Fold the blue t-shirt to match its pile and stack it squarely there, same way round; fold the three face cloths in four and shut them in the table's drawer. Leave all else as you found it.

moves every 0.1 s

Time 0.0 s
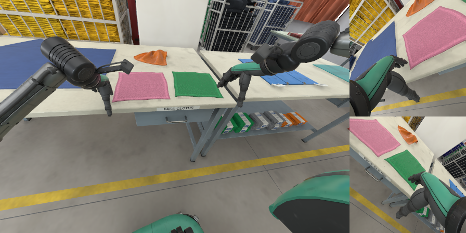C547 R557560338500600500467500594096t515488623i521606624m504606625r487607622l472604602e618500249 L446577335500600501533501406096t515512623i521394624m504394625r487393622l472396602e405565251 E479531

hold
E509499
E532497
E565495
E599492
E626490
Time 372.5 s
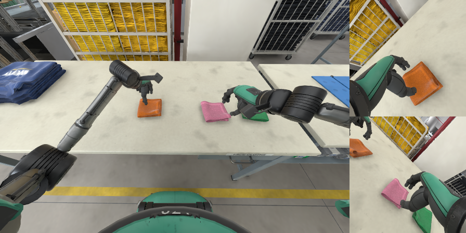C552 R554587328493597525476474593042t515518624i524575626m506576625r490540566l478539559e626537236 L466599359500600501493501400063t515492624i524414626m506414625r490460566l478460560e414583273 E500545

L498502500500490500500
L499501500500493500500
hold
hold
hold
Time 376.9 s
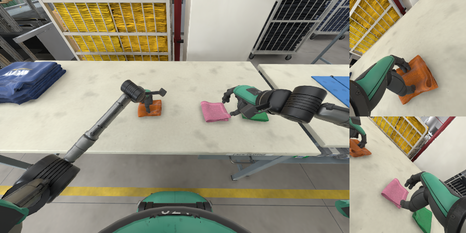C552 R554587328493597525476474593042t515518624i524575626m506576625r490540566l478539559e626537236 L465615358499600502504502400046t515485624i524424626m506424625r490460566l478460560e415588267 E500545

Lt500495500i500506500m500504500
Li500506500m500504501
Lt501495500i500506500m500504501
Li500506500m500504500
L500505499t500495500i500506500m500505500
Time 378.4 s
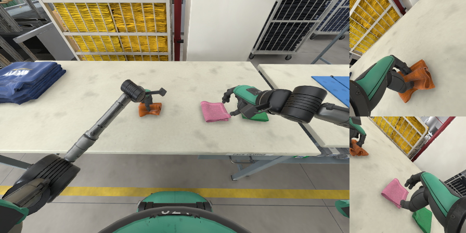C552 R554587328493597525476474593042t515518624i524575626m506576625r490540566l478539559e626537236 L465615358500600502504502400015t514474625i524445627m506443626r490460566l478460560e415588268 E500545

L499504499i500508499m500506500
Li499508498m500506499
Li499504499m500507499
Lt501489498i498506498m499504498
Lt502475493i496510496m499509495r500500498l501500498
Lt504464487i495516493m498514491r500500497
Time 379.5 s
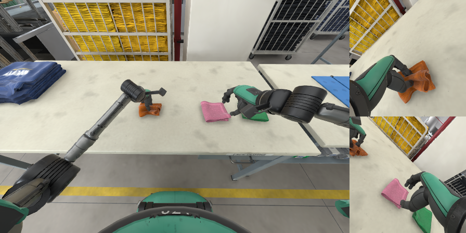C552 R554587328493597525476474593042t515518624i524575626m506576625r490540566l478539559e626537236 L465615358500600501504501400007t514471625i524450626m507448625r490460561l479460556e415588268 E500545

Ll500500498
Lr500499497l500500498
Li494519491l500499498
L500500500r500499498l500499498
L499500500
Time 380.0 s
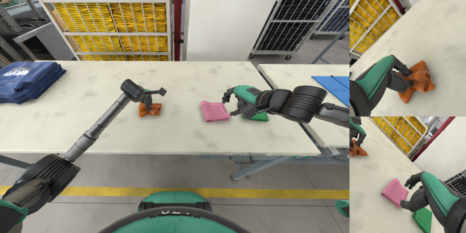C552 R554587328493597525476474593042t515518624i524575626m506576625r490540566l478539559e626537236 L465615358500600501504501400006t514471625i524450626m505449625r490459557l479459552e415588268 E500545

L499498499r499499499l500499499
L499494499m499517491l500499499
L500489499
L500485500r500499499
L500483500m498517490
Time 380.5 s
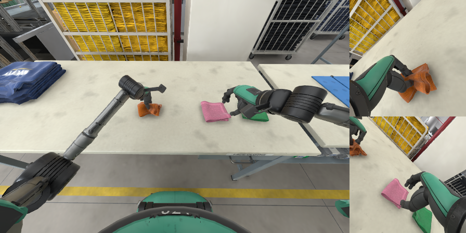C552 R554587328493597525476474593042t515518624i524575626m506576625r490540566l478539559e626537236 L465610358500600501504501400006t514471625i525451625m507449626r490458556l478458551e415587268 E500545

L500483500t505462485r500499499
L501483499
L501483499
L500483499t505462484
L500484500
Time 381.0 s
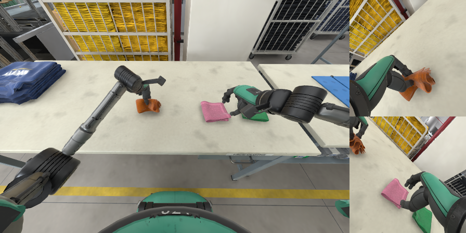C552 R554587328493597525476474593042t515518624i524575626m506576625r490540566l478539559e626537236 L465602357499600501504501400006t514471625i525450626m506449626r490457556l478458551e415585271 E500545

L500485500
L500486500
L500488499
L500491500
L500495500
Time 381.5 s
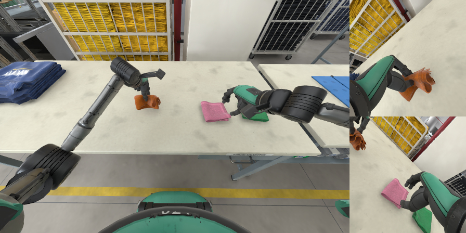C552 R554587328493597525476474593042t515518624i524575626m506576625r490540566l478539559e626537236 L465596357500600501504501400006t514471625i525450626m506449626r490457556l478458551e416584273 E500545

hold
hold
L500499500500499500500
hold
hold
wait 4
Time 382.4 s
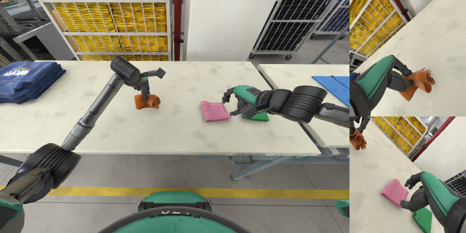C552 R554587328493597525476474593042t515518624i524575626m506576625r490540566l478539559e626537236 L465595357500600501505501400006t514471625i525450626m506449626r490457556l478458551e416584274 E500545

B497499500
B489495500
B477490500
B466485499
B456481499
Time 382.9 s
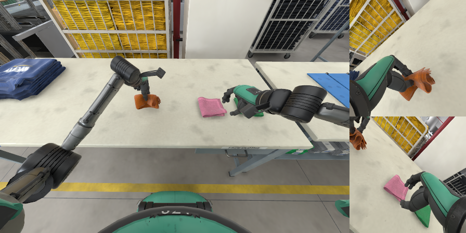C552 R554587328493597525476474594042t515518624i524575626m506576625r490540566l478539559e626537238 L465596357500600500505500400006t514471625i525450626m506449626r490457556l478458551e415583275 E500545

L502497496 B449478499
B446477500
B446477499
B449478499
B454480499
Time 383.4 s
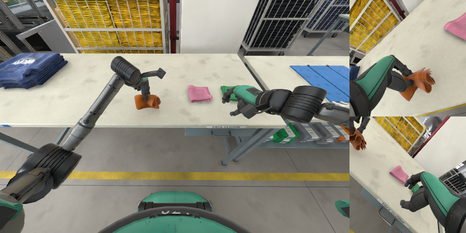C552 R554587328493597525476474593042t515518624i524575626m506576625r490540566l478539559e625537239 L465595357499600501505501400006t514471625i525450626m506449626r490457556l478458551e415584277 E500545

B462483500
B473488500
B485493500
hold
hold
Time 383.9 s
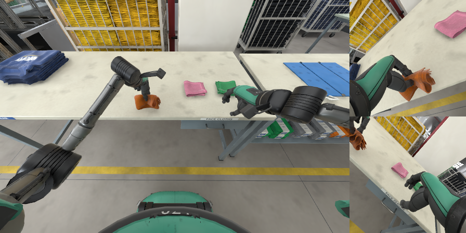C552 R554587328493597525476474593042t515518624i524575626m506576625r490540566l478539559e626537236 L465595357499600501505501400006t514471625i525450626m506449626r490457556l478458551e416584274 E500545

hold
hold
hold
hold
hold
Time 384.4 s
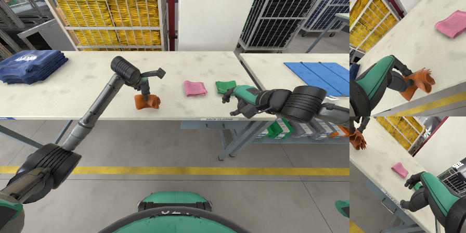C552 R554587328493597525476474593042t515518624i524575626m506576625r490540566l478539559e626537237 L465595357499600501505501400006t514471625i525450626m506449626r490457556l478458551e416584274 E500545

hold
hold
hold
R501504499502501500500t500503500i500496500m500498501
R502509498504502501500t500505500i500494500m500496501
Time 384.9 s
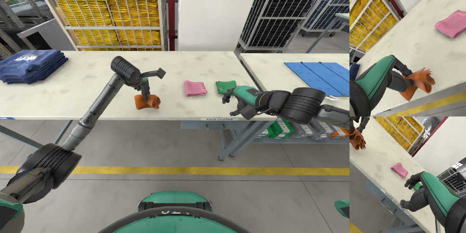C552 R554588328493596527477472593039t515520625i524573626m506575625r490540566l478539559e626537236 L465595357500600501505501400006t514471625i525450626m506449626r490457556l478458551e416584274 E500545

R503516496507503502500t500505500m500495500
R504521495510504502500t500501500i500498500m500499500
R504526494512504502500t500506499i499496499m500497499r500500499l501500499
R504528493514505503500t500501500i500499500m500498500r500500501l501500500
R503529493515505503500t500503499i500498499r500501500
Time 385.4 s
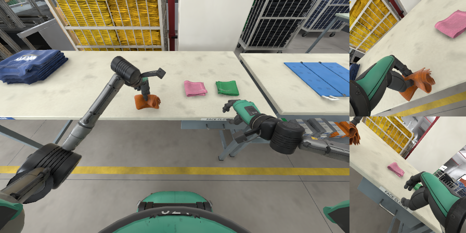C552 R556600325492589545485454588029t515525624i524568625m506570625r490540566l479539559e626537233 L465595357500600501505501400006t514471625i525450626m506449626r490457556l478458551e416584274 E500545

R502528493515505502500t500499500i500501500r500500501
R502527493515504502500i500501500
R502527492515504502500
R502527492515505502500
R501526492515505501500
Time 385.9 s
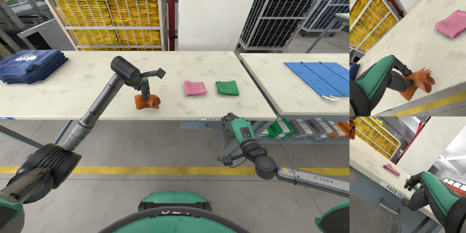C552 R557614322494574567494433574029t515525624i524569625m506569625r490540566l479539559e625549234 L465595357500600501505501400006t514471625i525450626m506449626r490457556l478458551e416584274 E500545

R501526493515504501500
R500526494515504501500
R500527495515504501500
R500527496515503500500
R500528499515503500500e480534506
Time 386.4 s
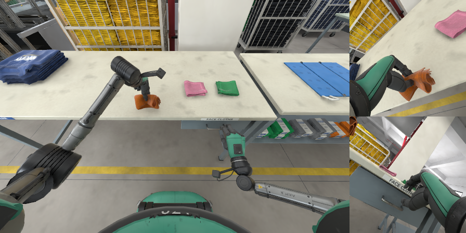C552 R557627320498554584498416554029t515525624i524569625m506569625r490540566l479539559e618567235 L465595357500600501505501400006t514471625i525450626m506449626r490457556l478458551e416584274 E500545

R500528502515503500500
R499526505513502500500
R499524505511502500500
R500517505509501500500
R500512503506501500500
